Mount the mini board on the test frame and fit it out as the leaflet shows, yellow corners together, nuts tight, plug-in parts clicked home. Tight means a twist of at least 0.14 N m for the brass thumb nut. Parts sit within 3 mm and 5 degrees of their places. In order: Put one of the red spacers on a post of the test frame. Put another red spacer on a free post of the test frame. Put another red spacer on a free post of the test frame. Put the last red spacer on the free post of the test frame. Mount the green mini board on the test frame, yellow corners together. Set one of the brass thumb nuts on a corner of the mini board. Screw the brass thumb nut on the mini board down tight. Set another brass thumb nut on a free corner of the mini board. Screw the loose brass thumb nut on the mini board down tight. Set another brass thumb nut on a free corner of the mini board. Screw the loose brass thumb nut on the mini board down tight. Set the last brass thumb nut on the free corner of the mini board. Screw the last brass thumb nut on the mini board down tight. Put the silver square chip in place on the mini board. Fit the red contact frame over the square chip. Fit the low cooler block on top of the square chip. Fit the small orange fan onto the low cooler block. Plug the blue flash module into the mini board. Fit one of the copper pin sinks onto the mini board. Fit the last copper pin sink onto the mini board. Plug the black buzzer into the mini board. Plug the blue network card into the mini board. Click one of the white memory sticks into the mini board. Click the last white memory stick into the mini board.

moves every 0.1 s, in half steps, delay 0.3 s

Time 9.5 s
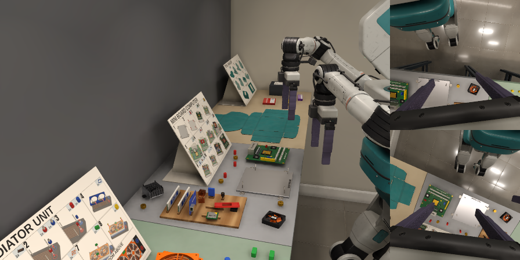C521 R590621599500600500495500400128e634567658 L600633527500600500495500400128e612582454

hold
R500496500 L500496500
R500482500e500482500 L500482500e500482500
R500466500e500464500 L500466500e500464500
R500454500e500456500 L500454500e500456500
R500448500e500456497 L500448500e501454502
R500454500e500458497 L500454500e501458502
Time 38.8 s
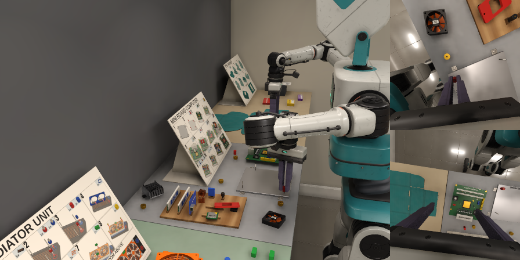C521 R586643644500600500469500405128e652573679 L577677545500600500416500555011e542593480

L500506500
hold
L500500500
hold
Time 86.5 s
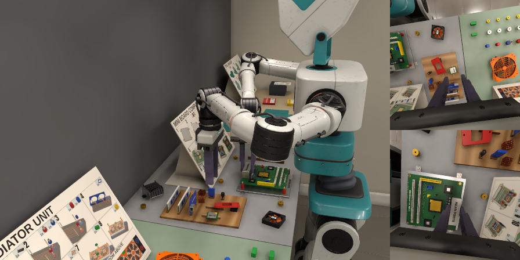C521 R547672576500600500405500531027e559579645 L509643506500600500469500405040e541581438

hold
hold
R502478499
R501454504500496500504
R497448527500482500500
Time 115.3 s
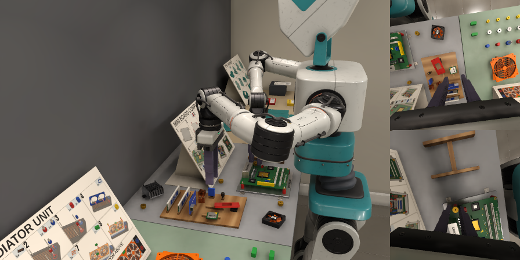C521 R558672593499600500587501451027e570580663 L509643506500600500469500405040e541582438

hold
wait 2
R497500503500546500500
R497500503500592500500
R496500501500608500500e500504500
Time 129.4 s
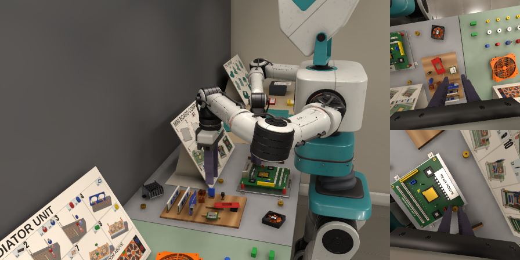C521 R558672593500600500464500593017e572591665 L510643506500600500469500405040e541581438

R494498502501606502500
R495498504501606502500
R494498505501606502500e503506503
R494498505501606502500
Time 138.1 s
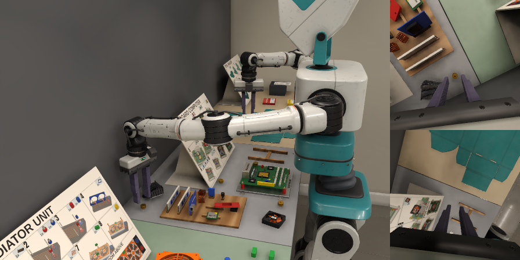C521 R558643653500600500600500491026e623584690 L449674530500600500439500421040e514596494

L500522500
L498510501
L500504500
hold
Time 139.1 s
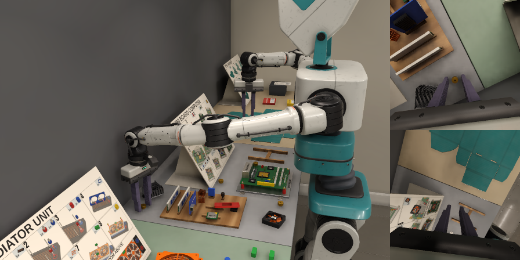C521 R558643653500600500600500491026e623584690 L449681530500600500438500421040e514598495

hold
hold
hold
L501478502498490501500
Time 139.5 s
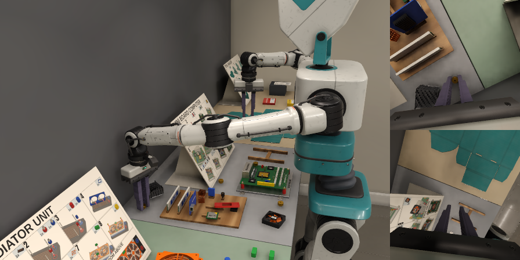C521 R558643653500600500600500491026e623584690 L449681530500600500438500421019e514598495

L507454502498478501500
L531442508500472500500
L558444516502468499500
L581456523502470499500
Re500502500 L594468527502472499500e511472446
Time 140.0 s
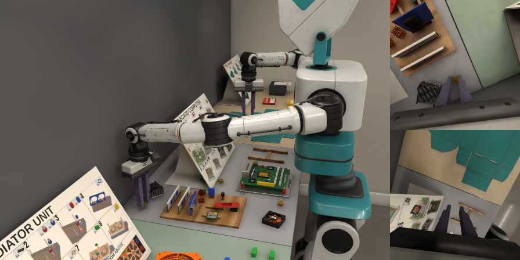C521 R558643654500600500600500491026e623584690 L452673531499600499450499413019e514593489

L600476530500474497500e512476455
L601480529500476497500e509480468
L601482529500476497500
L601486529500474497500
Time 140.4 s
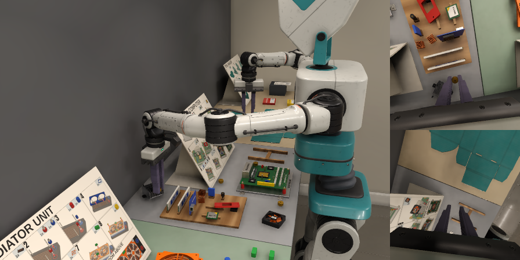C521 R558643653500600500600500491026e623585690 L469666536498600500468499405019e516587476

L603490530500474497500
L603492530500474497500
L603494530500474497500
L601498531502476499500e496492514
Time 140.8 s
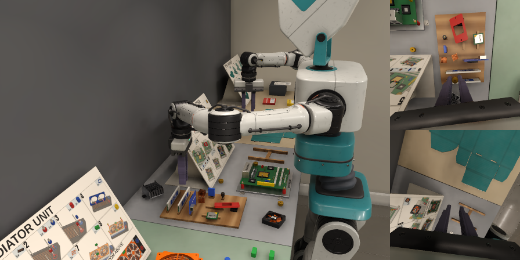C521 R558643653500600500600500491026e623585690 L491662542499600500487500401019e518584472

L601502531502474499500e494490526
L603504530500474497500e491498532
L599506528499474498500e488504542
L592510526500474500500e489504549
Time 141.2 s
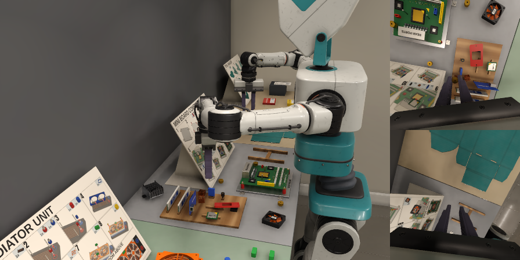C521 R558643653500600500600500491026e623585690 L516661550499600500509500400019e517583475

L576520521502472499500e491510539
L556526515502468499500
L532530509500470497500
L512528505502478499500
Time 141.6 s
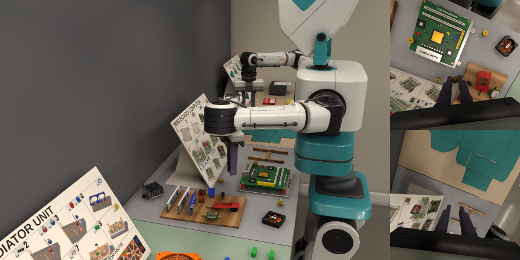C521 R558643654500600500600500491026e623584690 L534663555499600499526500403019e514584485

L501516502500488500500
L502506499500496500500
hold
hold
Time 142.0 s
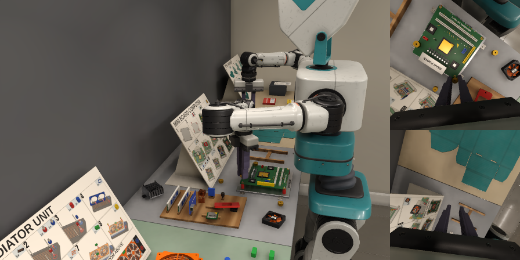C521 R558643653500600500600500491026e623584690 L540669557500600500544500410019e514587488

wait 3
L497500500
L496504501502498499500
L498508501
L500510500
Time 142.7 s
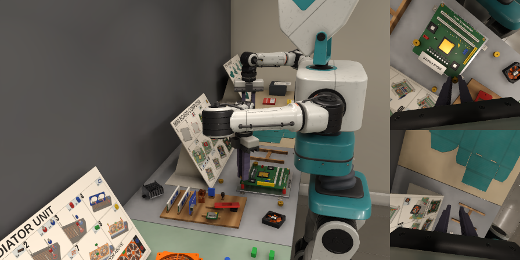C521 R558643653500600500600500491026e623584690 L540669557500600500544500410019e514588488

L500510500
L500508500
L501508502
L501510502
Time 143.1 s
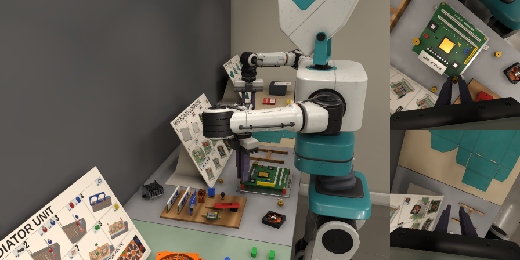C521 R558643653500600500600500491026e623584690 L540671557500600500545500411019e514589488

L500510500
L497508500
L498500501
hold
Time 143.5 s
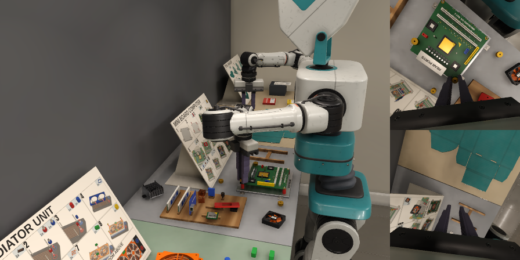C521 R558643653500600500600500491026e623584690 L540673557500600500545500411019e514590488

hold
hold
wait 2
L498500501500500500510
L497500500500500500508
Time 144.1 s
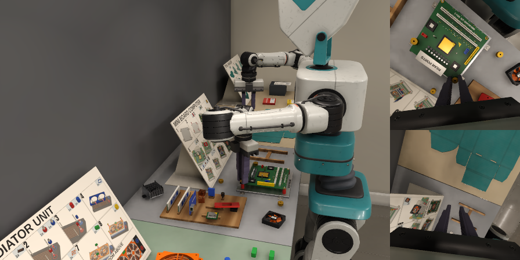C521 R558643653500600500600500491026e623584690 L540673557500600500545500411019e514590488

hold
L500500500
L500498500
L500494500
L500494500500500500487
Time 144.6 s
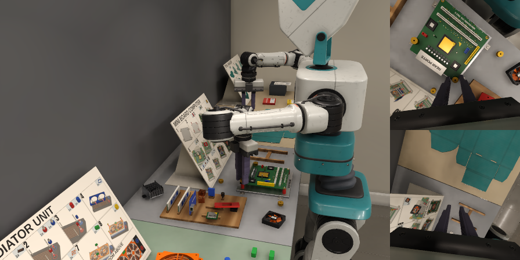C521 R558643653500600500600500491026e623584690 L540673557500600500545500411028e514590488

L500496500
hold
hold
hold
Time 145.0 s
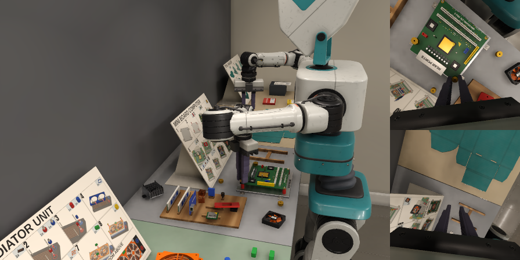C521 R558643653500600500600500491026e623584690 L540672557500600500545500411019e514590488

hold
hold
L500500500500550500500
L500500500500600500500
L500500500500614500500e501488507
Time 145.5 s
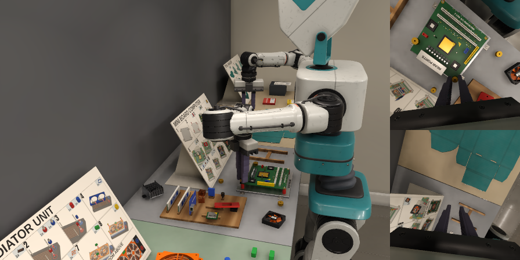C521 R558643653500600500600500491026e623584690 L540672557500600500545500411019e514589488

L500500500500614500500
L500500500500616500500
L500500500500616500500e500490503
L500500500500616500500
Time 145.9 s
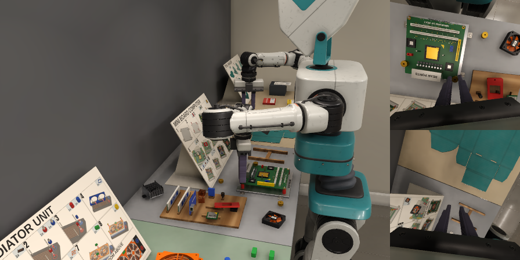C521 R558643653500600500600500491026e623584690 L540672557500600500477500403019e514588488

L500500500500616500500e500490503
L499500498501616502500
L499500498501616502500e501486504
L499500498498616501500
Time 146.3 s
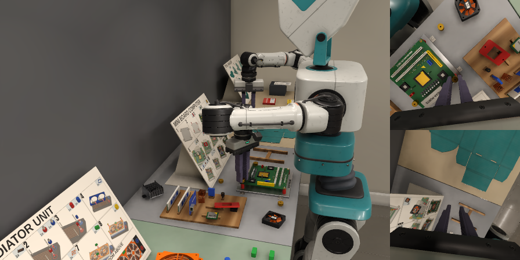C521 R558643654500600500600500491026e623585690 L540672557501600500410501457019e514586489

L499500498498616501500
L497500500500616500500
L497500500501616502500e501490502
L497500500501616502500
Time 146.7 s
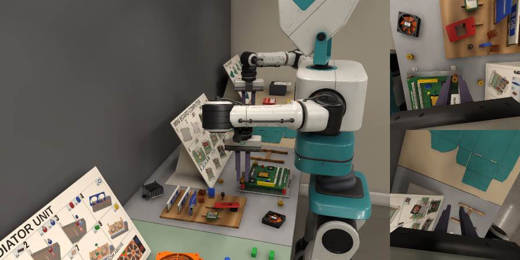C521 R558643653500600500600500491026e623584690 L540672557500600500409500542019e514584490

L497500500501616502500
L497500500501616502500e501490504
L496500501501616502500
L496500501500616503500
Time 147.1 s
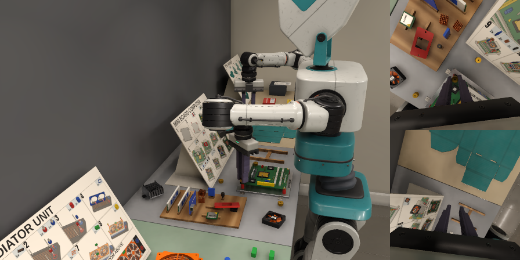C521 R558643653500600500600500491026e623585690 L540672557501600500476500597019e514583490

L496500501501616502500
L496500501501616502500e501488502
L497500503501616502500
L497498503501616502500
